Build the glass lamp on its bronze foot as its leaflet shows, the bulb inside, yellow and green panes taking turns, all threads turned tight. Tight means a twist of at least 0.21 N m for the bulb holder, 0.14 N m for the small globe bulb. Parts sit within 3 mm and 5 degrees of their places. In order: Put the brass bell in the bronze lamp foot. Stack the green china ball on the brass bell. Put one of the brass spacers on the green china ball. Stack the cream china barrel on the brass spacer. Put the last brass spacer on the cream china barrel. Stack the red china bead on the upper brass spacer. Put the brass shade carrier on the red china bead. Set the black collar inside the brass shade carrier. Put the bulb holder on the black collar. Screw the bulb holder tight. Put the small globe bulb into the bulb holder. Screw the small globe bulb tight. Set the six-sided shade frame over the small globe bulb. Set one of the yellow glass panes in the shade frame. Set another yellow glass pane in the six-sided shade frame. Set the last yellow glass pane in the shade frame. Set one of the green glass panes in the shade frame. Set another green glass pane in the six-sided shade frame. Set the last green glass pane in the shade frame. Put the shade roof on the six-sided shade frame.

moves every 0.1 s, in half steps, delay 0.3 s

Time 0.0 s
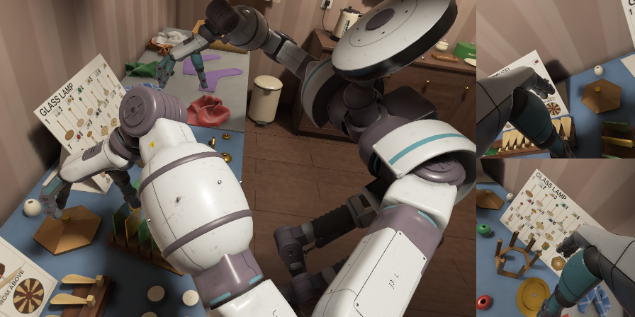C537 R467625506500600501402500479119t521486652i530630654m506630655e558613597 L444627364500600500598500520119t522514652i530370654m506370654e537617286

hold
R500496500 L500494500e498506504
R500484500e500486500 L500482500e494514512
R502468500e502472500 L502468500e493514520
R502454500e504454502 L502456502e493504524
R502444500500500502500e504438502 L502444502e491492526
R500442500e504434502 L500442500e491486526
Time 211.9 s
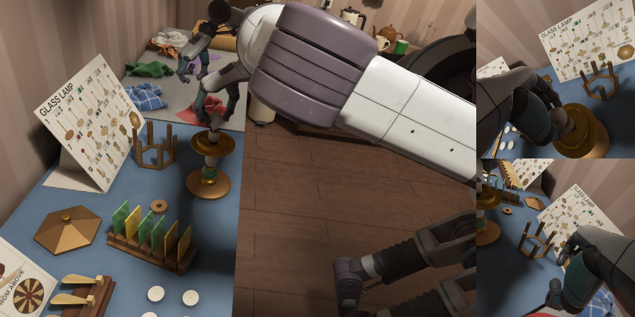C537 R474631524504600497425501434016t524533634i525583636m509554593e597601551 L499618447503600501599497516033t521469653i534416654m509415654e523536338

L498506501504594499500e519466451
L498504501504582499500e519454473
L498504499504572499500
L498504499502566499500e493538477
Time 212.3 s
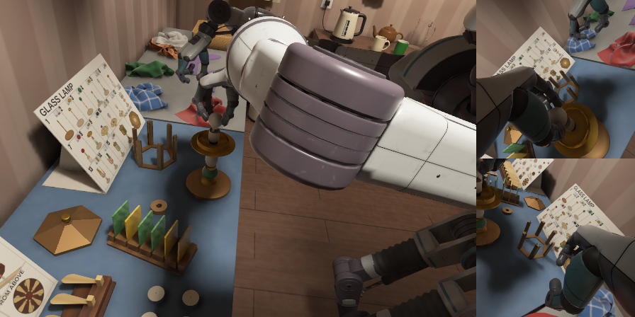C537 R474631524504600497425501434016t524533634i525583636m509554593e597601551 L499618447503600497582496443033t521469653i534416654m509416654e524539319

L498506499501566498500
L498506499501568498500
L498506501501568498500
L498506501499570498500e481584514
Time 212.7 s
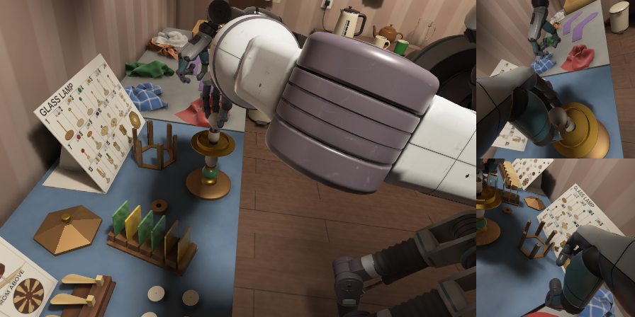C537 R474631524504600497425501434016t524533634i525583636m509554593e597601551 L499618447501600497542496409033t521469653i534416654m509416654e526536314

L498506501499576498500
L498506501499584498500e483572547
L498508501499592498500
L498508501499602498500e484546594
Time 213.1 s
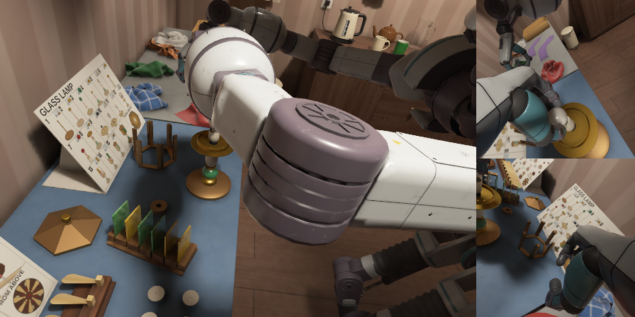C537 R474631524504600497425501434016t524533634i525583636m509554593e597601551 L499618447500600496496496400033t522469653i534415655m509416654e522552314

L500508500498612499500e488534614
L501508502498620501500e493518629
L501508502498620501500e500502627
L501506502496604499500e506484613
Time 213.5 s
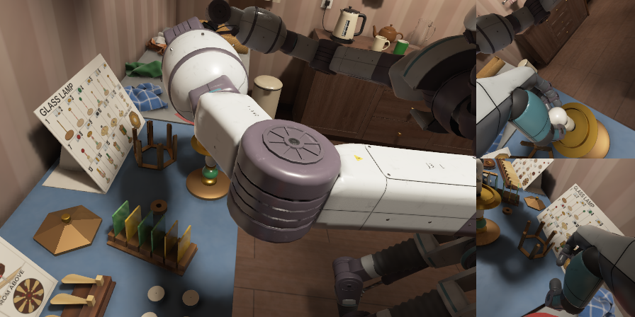C537 R474631524504600497425502434016t524533634i525583636m509554593e597601551 L498618447498600497438497422033t522468653i534415655m509415654e519565326

L501506502496580499500
L501506502496544501500t499488498i499507498m500508498
hold
L500506500498504501500
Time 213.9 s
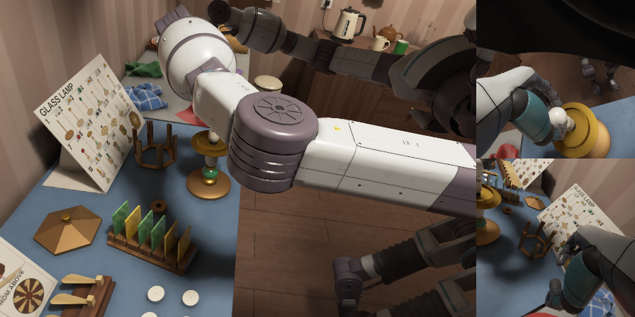C537 R473631524504600497425502434016t524533634i525583636m509554593e597601551 L498618447497600500401497489033t522468653i534415655m509415654e518566349

hold
hold
Lt500487497m500506498
L500506500498498501500t500494499i500503499m500503499
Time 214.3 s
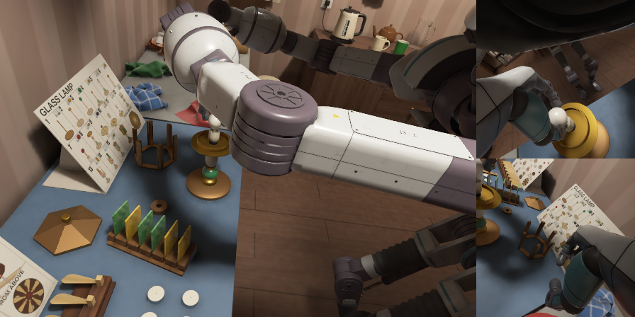C537 R474631524504600497425502434016t524533634i525583636m509554593e597601551 L498618447496600500400496508033t521469653i534416654m509416654e519565355

Lt500501500i499500500m500501500
L500506500500498500500i500499500m500499500
L498506501499492498500i500499500e500498494
L498504501499468498500t500501500i500499500m500499500e497496476
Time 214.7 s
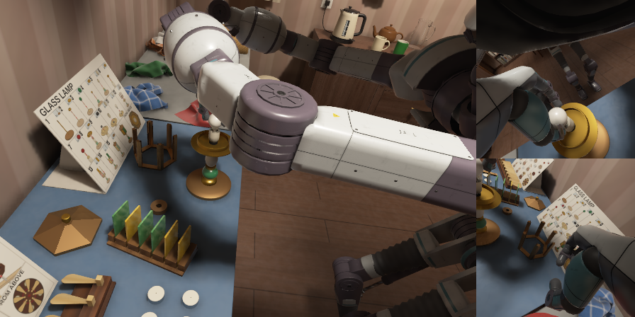C537 R474631524504600497425501434016t524533634i525583636m509554593e597601551 L498618447496600499400496508033t521469653i534416654m509416654e519565355

L498502501500442500500i500498500m500498500
L498500499500412500500t500504500i500496500m500496500e495502412
L497500497502390499500t500504500i500496500
L497498497502380501500t500503500i500498500e503486370
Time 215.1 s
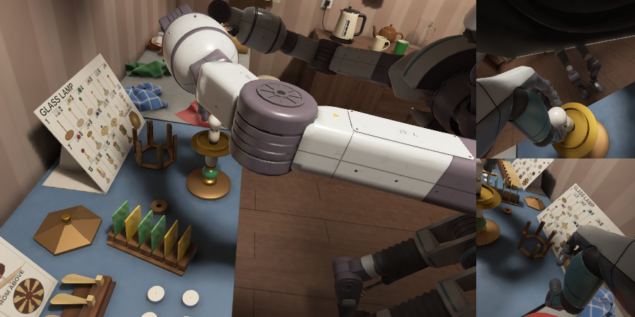C537 R473632524504600497425501434016t524533634i525583636m509554593e597601551 L498619447497600498400497499037t521472653i534414654m509414654e519565353

L499498498504382501500t500501500e509470376
L500494500504392501500t500499500
L500496500506404500500e519440415
L502498499504414501500
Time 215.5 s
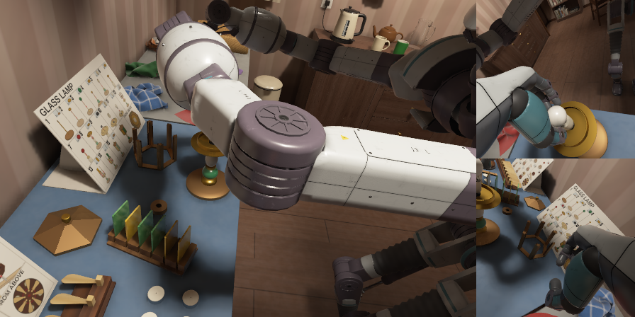C537 R473632524504600497425501434016t524533634i525583636m509554593e597601551 L498619447497600495424495435045t521475653i534410654m509410654e518564334

L500498500504422501500
L502496499504428501500e524414474
L502496499504432501500
L502496499502436501500e529396512
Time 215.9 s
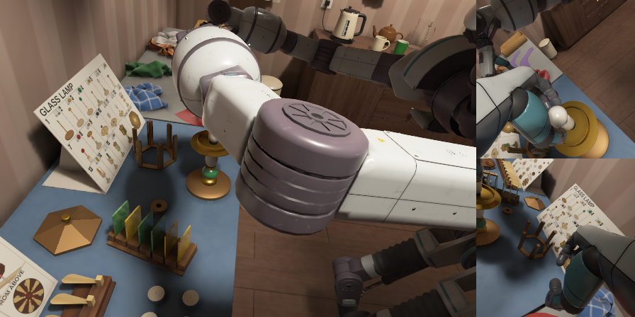C537 R473631524504600497425501434016t524533634i525583636m509554593e597601551 L498619447500600494483495402044t521475653i534410654m509410654e522551318

L502500499502438501500
L501498502501438502500
L500498500500436500500e511462522
L502500499500432500500e490520509
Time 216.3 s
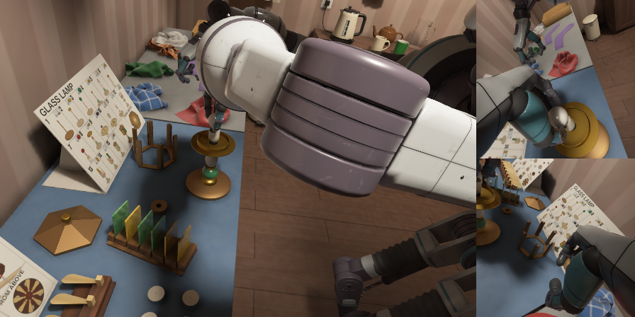C537 R473631524504600497425501434016t524533634i525583636m509554593e597601551 L498619447503600496531496405044t521474653i534410654m509410654e526533316

L501502498500420500500e471572509
L499502498499412502500e472564531
L499498502499400502500
L501498504497392503500e494488598
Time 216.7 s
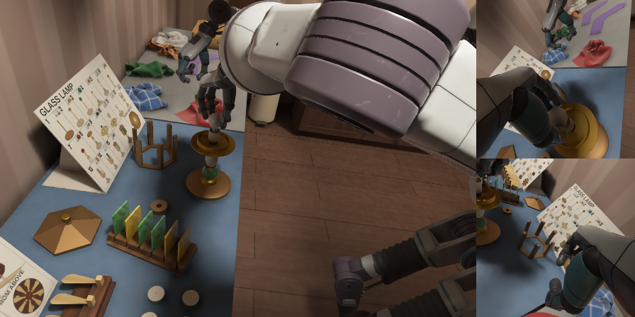C537 R474631525504600497425501434016t524533634i525583636m509554593e597601551 L499619447504600498569496428044t521474653i534410654m509410654e528525320

L506498505496384501500e500478619
L503500503496380501500e503484624
L502498501496390501500
L502500499496410501500e508496598
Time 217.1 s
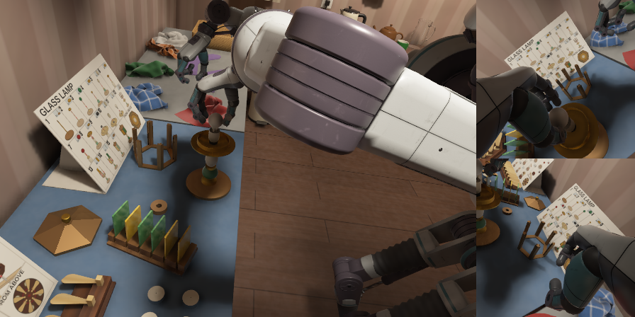C537 R473631524505600497425502434016t524533634i525583636m509554593e597601551 L498619446505600502599495487044t521475653i534410654m509410654e525532330

L502498499496442501500e511486566
L500498500496474501500
hold
hold
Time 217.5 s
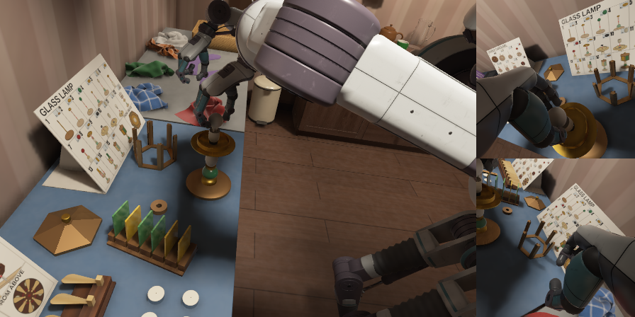C537 R473632524505600497425502434016t524533634i525583636m509554593e597601551 L498619447503600505582495557044t521475653i534410654m509410654e525531350

hold
Lt500497500i500501500m500502500
L500500500500502500500t500494500i500504500m500505500
L502500499500504500500m500505500
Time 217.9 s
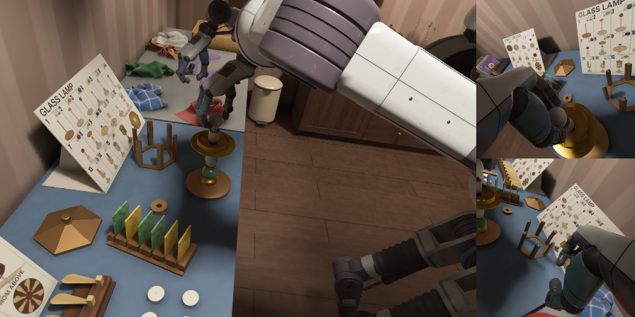C537 R474631524504600497425501434016t524533634i525583636m509554593e597601551 L498619447502600504575496566044t521475653i534410654m509410654e526530354

Lt501500500i500504501m500505500
L500500500500502500500t500501500i500504501m500501500
L500500500500508500500i500505500
L500500500500530500500t500498499i499502499m500501499
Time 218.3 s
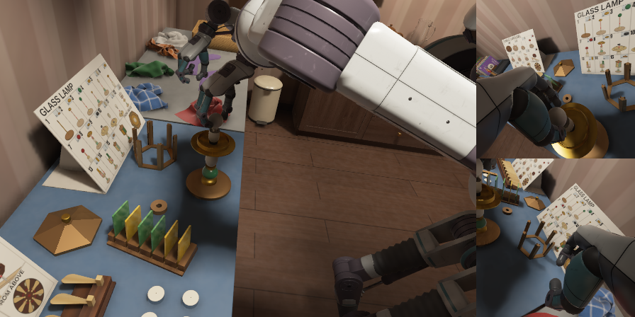C537 R473631524504600497425501434016t524533634i525583636m509554593e597601551 L498619447502600503576496565038t521471654i534413654m509414655e526530354

L500500500500558500500t501487497i499506498m500506498e500488450
L498500501500590500500t502476494i498511497m499511496
L500500500502610499500t502470491i498515496m499515495e498498394
L498500499502616499500
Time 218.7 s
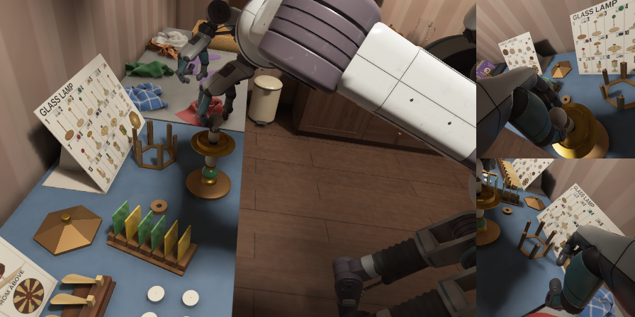C537 R473632524504600497425501434016t524533634i525583636m509554593e597601551 L498619447502600503581497559037t522473654i534416655m509414655e526529352

L498500499502612499500e499520385
L498500499502602499500
L498500499504592499500e504516424
L497500497504584499500
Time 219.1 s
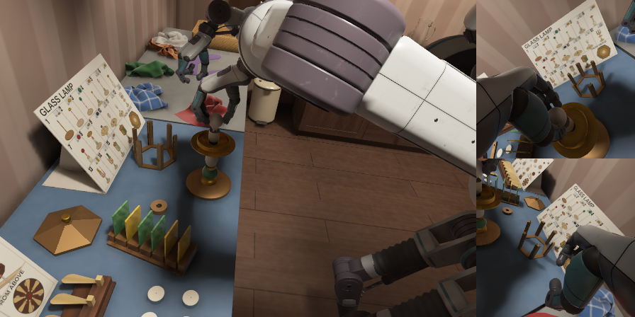C537 R474631524504600497425501434016t524533634i525583636m509554593e597601551 L499619447504600499600496493033t522470653i533417654m508416654e526529335

L498500499504576499500e502520451
L496500499503570497500
L496500499501568498500
L496500499501568498500
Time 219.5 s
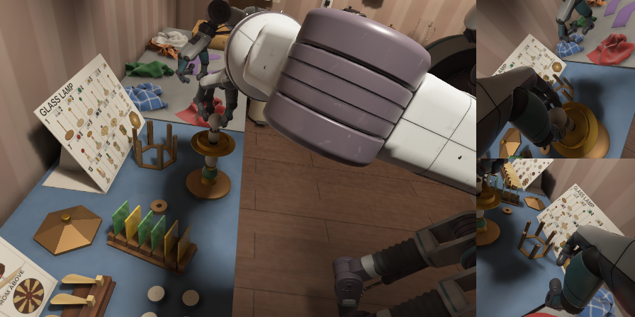C537 R473631524504600497425501434016t524533634i525583636m509554593e597601551 L499619447503600497574496433033t522470653i534417654m508416654e526532319

L496500499501568498500
L496500499501570498500e483582499
L496502499499570498500
L496502499499576498500e484572530
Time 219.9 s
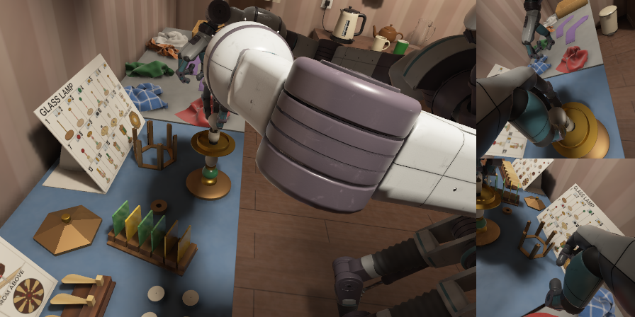C537 R474631524504600497425501434016t524533634i525583636m509554593e597601551 L499619447502600496534496406033t523470653i534417654m508416654e524542313

L496502499499582498500t500472492
L498502499499590498500
L498502501498600499500e485550590
L498502501498610499500
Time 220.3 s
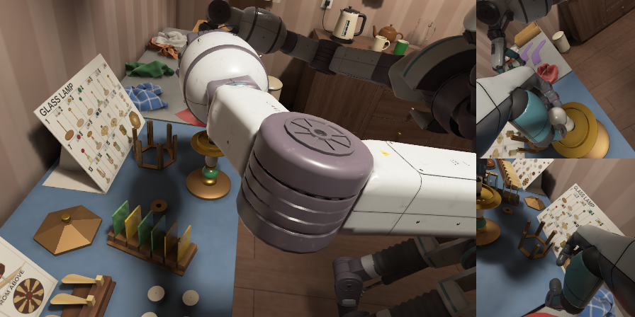C537 R474631524504600497425501434016t524533634i525583636m509554593e597601551 L499619447500600496485496401033t523469653i534416655m508416654e521557315

L498502501498618499500e493516625
L498502501498620499500e499498632
L501502502496606501500e505476615
L501502502496584501500
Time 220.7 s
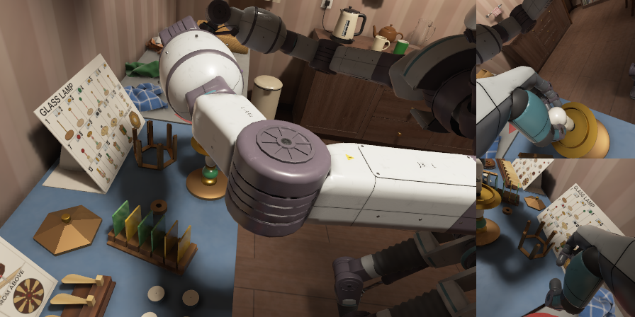C537 R473631524504600497425502434016t524533634i525583636m509554593e597601551 L499619447498600498426497433033t522469653i534416655m508416654e518568331

L500502500496550501500t499473492
hold
L500502500498504501500
hold
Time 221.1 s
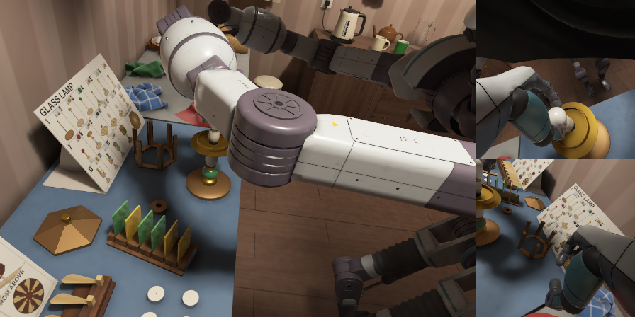C537 R473631524504600497425501434016t524533634i525583636m509554593e597601551 L498619447497600500400497499033t522469653i534416655m508416654e519567352

hold
Lt500484496i499508498m500508497
L499502502498498501500t500499500i500501500m500501500
Lt500501500i500499500m500499500
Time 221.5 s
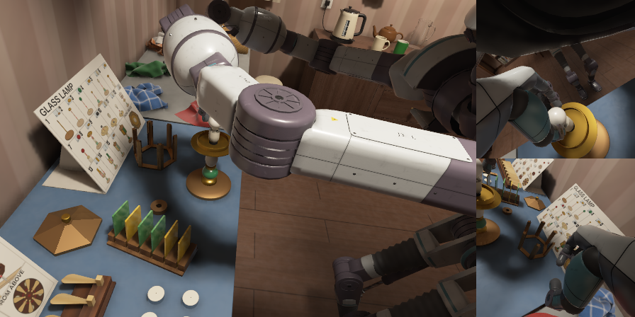C537 R473631524504600497425502434016t524533634i525583636m509554593e597601551 L498619447497600500400497508033t521469653i534416655m508416654e519567354

L501502502500492500500e500494492
L498502501500470500500t500500499i500499500m500499500e496496474
L498502501500440500500t500501500
L498500499500410500500t500504500i500496500m500496500e493504414
L497500497502390499500i499495500m500496500e497496384
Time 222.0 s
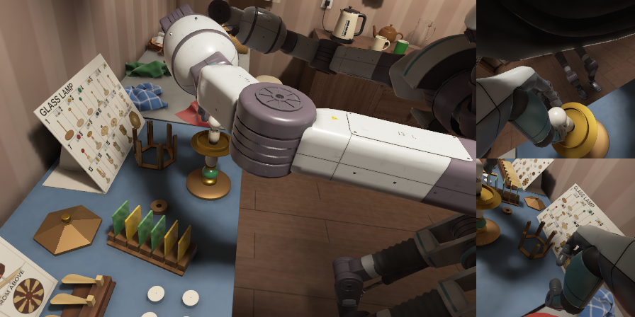C537 R474631524504600497425501434016t524533634i525583636m509554593e597601551 L499619447496600499400497506037t521472653i534415655m508414654e519566354

L497496497502382499500t500502501
L499498498504382499500i500499500e509474376
L500496500504392501500t500499500
L499496498504404501500e518442413
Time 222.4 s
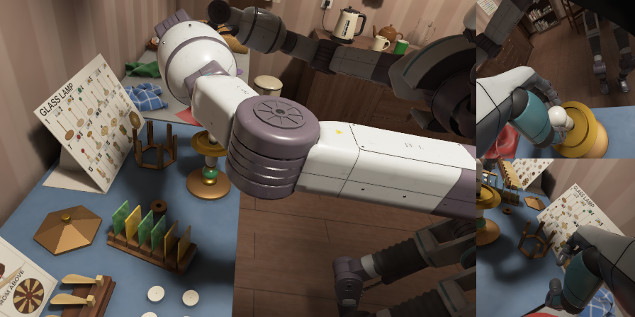C537 R473631524504600497425501434016t524533634i525583636m509554593e597601551 L498620447497600496412495453044t521475653i534410655m508411655e518565340

L500496500504412501500m501500500
L500496500504420501500e522420454
L502498499504428501500
L502498499504434501500e524406491
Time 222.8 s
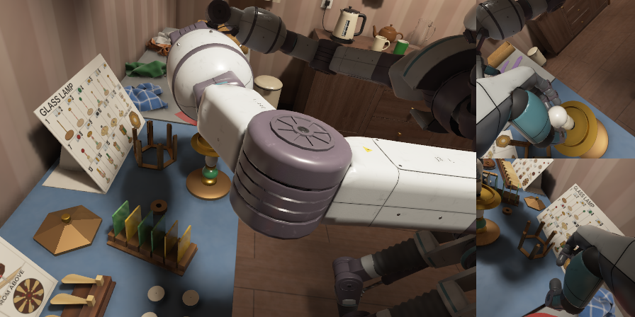C537 R473631524504600497425501434016t524533634i525583636m509554593e597601551 L498620447500600494468494405045t521474653i534409655m508410655e520557320

L500498500502434501500
L500498500500436500500
L502498499500436500500e514448519
L500500500501436502500e498502507
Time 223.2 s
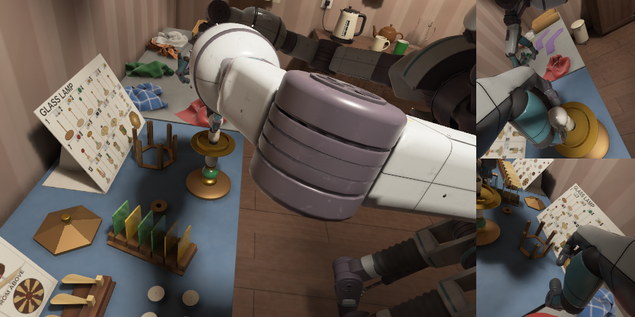C537 R473631524504600497425501434016t524533634i525583636m509554593e597601551 L498619447502600496520496402044t521474653i534409655m509410655e524541315

L499502498501428502500e482550503
L499502498500416500500e474574516
L498500499498406501500
L499500502499396502500
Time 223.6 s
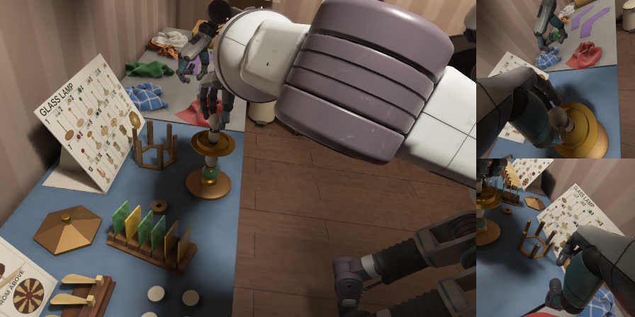C537 R474631524504600497425501434016t524533634i525583636m509554593e597601551 L499619447504600498560496420044t521474653i534409655m509410655e527530318

L501496504497388503500e495476604
L503498503497382503500
L502498501496380501500e502486625
L502502501496394501500e509480614
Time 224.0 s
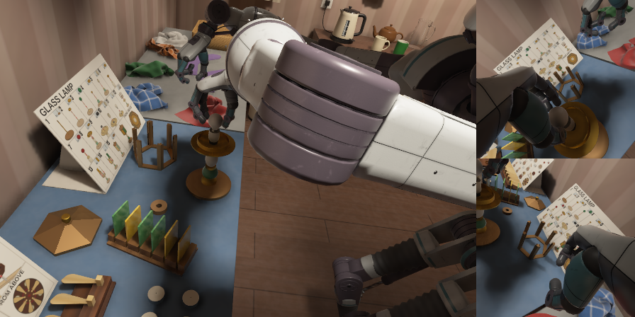C537 R473631524505600497425502434016t524533634i525583636m509554593e597601551 L498620446505600501596495471044t521474653i534409655m509410655e523538325

L501498502494414502500
L500498500494448502500
hold
hold
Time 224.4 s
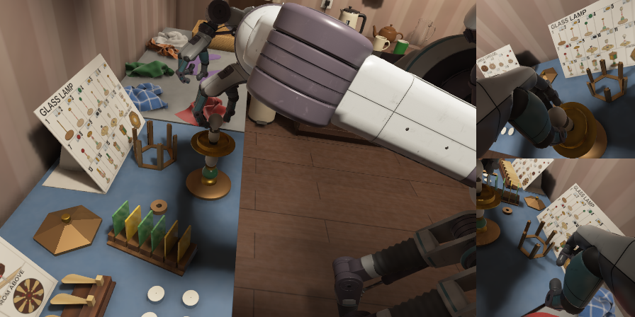C537 R473632524504600497425502434016t524533634i525583636m509554593e597601551 L498619447503600505588495548044t521474653i534409655m509410655e523535346

hold
hold
Lt500497500i500504500m500503500
L500500500500502500500t500495500i500506500m500505500
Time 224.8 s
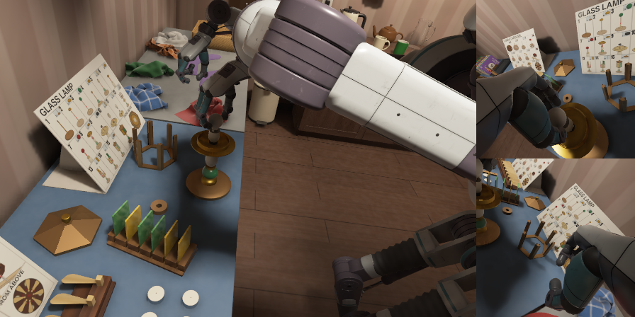C537 R473631524504600497425501434016t524533634i525583636m509554593e597601551 L498619447502600503575497566044t521474653i534409655m509410655e524536353

L500500500i500506500m500505500
L500500500500504500500t500501500i500506500m500505500
Li500503500m500501500
L500500500500508500500t501489498i499505498m499505498
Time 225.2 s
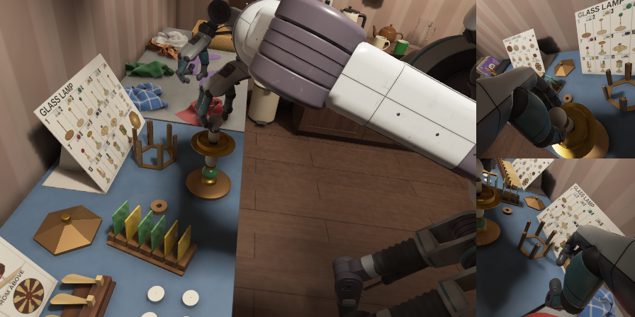C537 R473632524504600497425501434016t524533634i525583636m509554593e597601551 L498619447502600503575497566039t521472653i534413655m509413655e524536353

L500500500500530500500t502477495i498510497m499509497e500490473
L500500500500558500500t502469491i498514496m499513495
L499500498502588499500e499490419
L499500498502610499500i498515496m500514495e500496394
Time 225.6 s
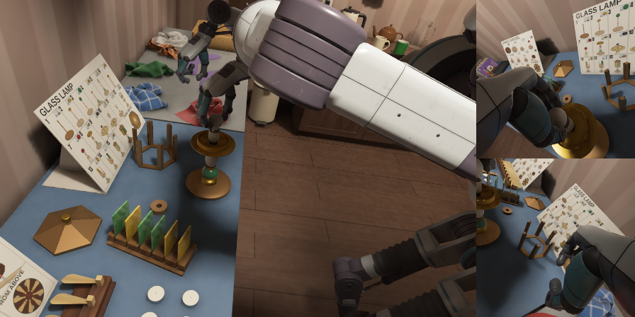C537 R473631524504600497425501434016t524533634i525583636m509554593e597601551 L498619447502600503577497564036t522472653i534416655m509415655e524536352

L498500499502616499500
L498500499502614499500e501524383
L497500497504604499500
L497500497504594499500e506520421
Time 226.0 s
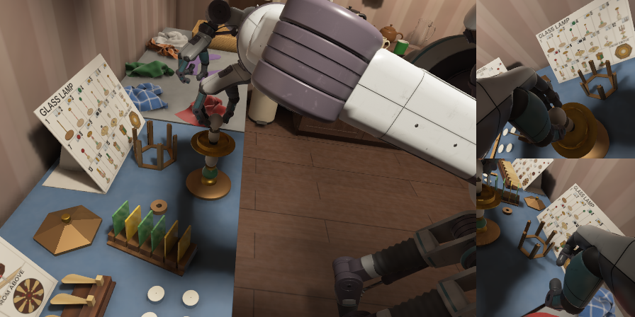C537 R474631524504600497425501434016t524533634i525583636m509554593e597601551 L499619447503600501599497514033t521469653i534417654m509416654e524533339

L497500497504586499500e507512439
L496500499502578499500
L495500497501572498500
L495500497501570498500
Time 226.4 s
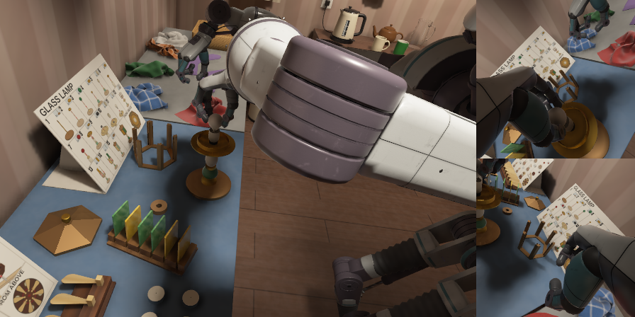C537 R474631524504600497425501434016t524533634i525583636m509554593e597601551 L499619447503600498583496444033t522470653i534417655m509416654e524538320

L495500497501570498500e491556484
L496500499501570498500
L496502499501570498500
L496502499501570498500e485574519
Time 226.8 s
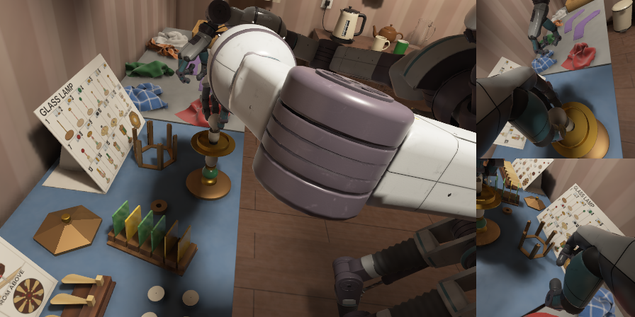C537 R474631524504600497425501434016t524533634i525583636m509554593e597601551 L499619447502600496543496410033t522469653i534417655m509416654e524543313

L496502499499576498500
L496502499500584500500e484564553
L496502499500592500500
L498502501498604499500t500472492i498515496e488540593
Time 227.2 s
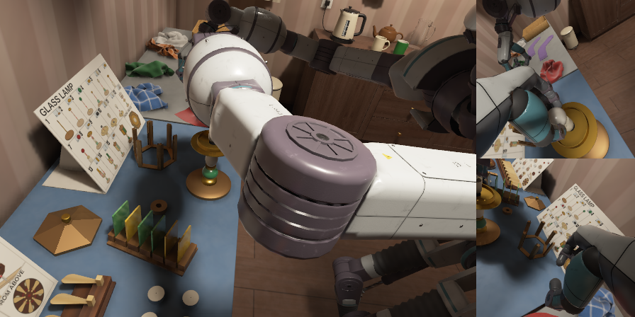C537 R474631524504600497425501434016t524533634i525583636m509554593e597601551 L499619447501600497496497400033t523469653i534417655m509416654e522557314

L498504501498612499500
L499504502498618499500e494508629
L499504502498618501500e500490627
L499502502496604501500e506474611
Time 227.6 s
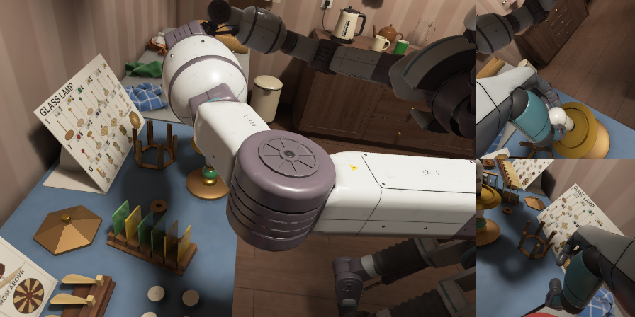C537 R474631524504600497425502434016t524533634i525583636m509554593e597601551 L499619447498600498438497422033t522469653i534417655m509416654e519569326

L499502502496578501500
L499502502496544501500
hold
hold
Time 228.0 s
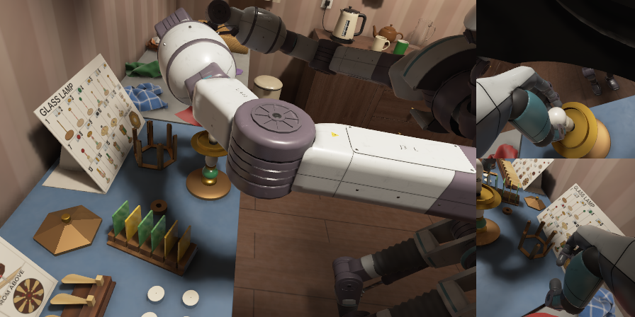C537 R473631524504600497425502434016t524533634i525583636m509554593e597601551 L498619447497600500401497489033t522469653i534417655m509416654e518568349

L501502502498500501500
Lt500473492m499513495
Lt500487497i499507498m500506498
L499502502498498501500t500499500i500499500m501500500
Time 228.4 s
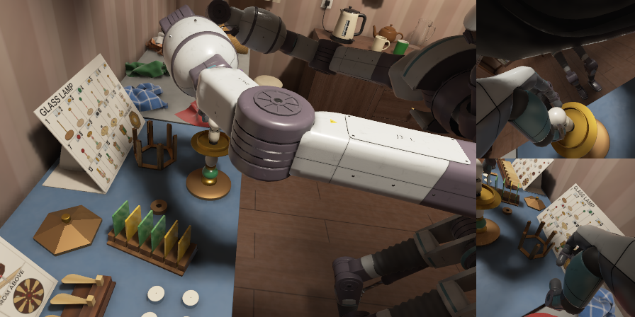C537 R473631524504600497425502434016t524533634i525583636m509554593e597601551 L498619447497600500400497508033t522469653i534417655m509416654e519568354

Lt500501500m500499500
L501502502500496500500i500499500
L500502500500480500500t500501500m500499500e499498477
L498502501500452500500i500499500
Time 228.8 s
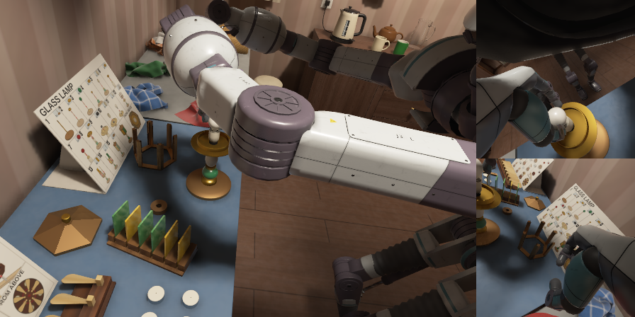C537 R473631524504600497425501434016t524533634i525583636m509554593e597601551 L498619447497600499400497508034t522470653i534416655m509415655e519567355

L498502499500422500500t500504500i499494500m500495500e494502425
L498502499502398499500
L497498497502384499500t500502500e500492375
L499498498502380499500i500499500
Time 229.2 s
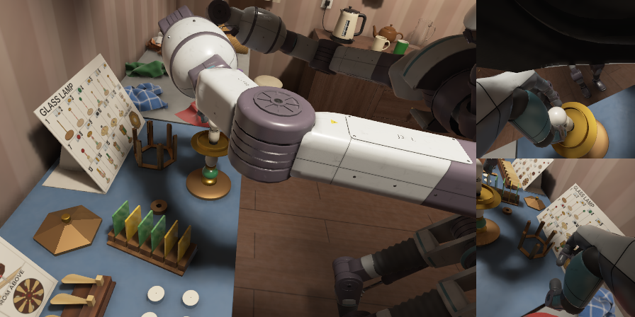C537 R473631524504600497425501434016t524533634i525583636m509554593e597601551 L498620447496600498400496493038t522472653i534414655m509413655e519567351

L499496498504388501500i500501500e513464381
L500498500504400501500m500501500
L500496500504410501500e518438426
L500496500504418501500
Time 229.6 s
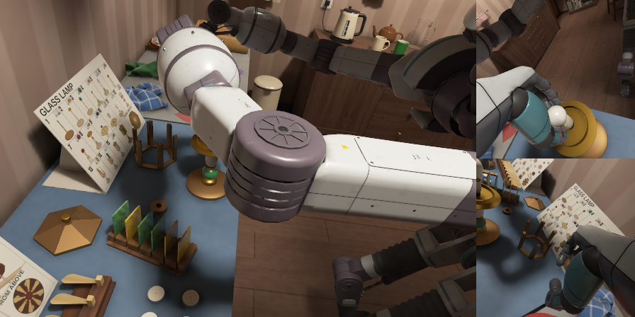C537 R473631524504600497425501434016t524533634i525583636m509554593e597601551 L498620447498600494432495426046t522475653i533409655m509409655e518565330

L499496498504426501500e520420463
L502498499504430501500
L502498499502432501500
L502498499501432502500e522408512
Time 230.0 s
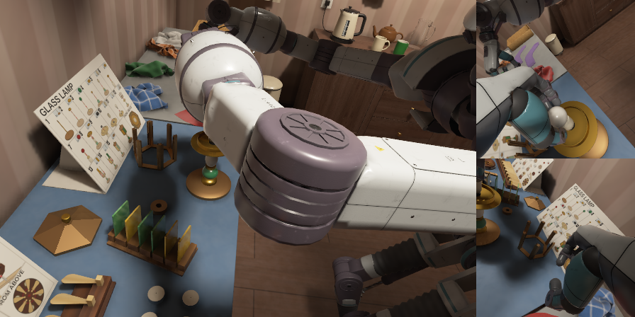C537 R473632524504600497425501434016t524533634i525583636m509554593e597601551 L498620447501600495491495401045t522475653i533410655m509410655e521554316

L500498500501434502500e515436516
L500500500501434502500e501490510
L500502500500430500500e487538506
L498502499500420500500
